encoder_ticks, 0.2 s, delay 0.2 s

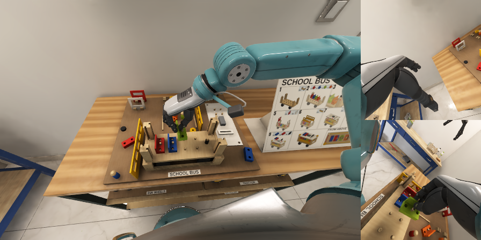R joints 111 52 -97 132 96 -46 3, 371 -74 183, 2 8 -100, 23 97 8, 0, tips 15 36 124, 25 49 125, 7 52 125. L joints 150 76 -94 113 97 -98 37, 404 367 393, 0 0 -100, -100 0 0, 96, tips 15 12 123, 21 -106 124, 4 -106 125. Torso joints 285. Base. Head -16 50. Camera 151 -22 486, 62 -18 -77, -28 -96 0
3316,2642,945,3544,3142,1529,2083,0,15,36,124,25,49,125,7,52,125,3756,2912,976,3331,3156,933,2472,96,15,12,123,21,-106,124,4,-106,125,285,0,0,2048,1862,2617

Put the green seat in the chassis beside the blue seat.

3263,2666,905,3566,3090,1566,2049,0,17,51,119,22,42,122,5,46,121,3757,2911,977,3330,3156,932,2471,96,15,12,123,21,-106,124,4,-106,125,284,0,0,2048,1863,2616
